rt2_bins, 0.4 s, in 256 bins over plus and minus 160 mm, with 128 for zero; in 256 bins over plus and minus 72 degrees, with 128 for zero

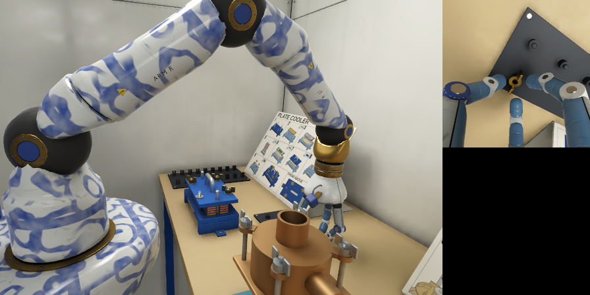R 563 -162 890, 0 0 -100, 24 97 0, 31, tips 0 -24 146, 20 12 146, -20 12 146. Base. Camera 53 -462 1232, 56 79 -25, 82 -57 2

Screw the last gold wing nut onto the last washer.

0 128 128 113 128 128 128 199 128 128 128 128 128 128 128 128 128 128 128 128
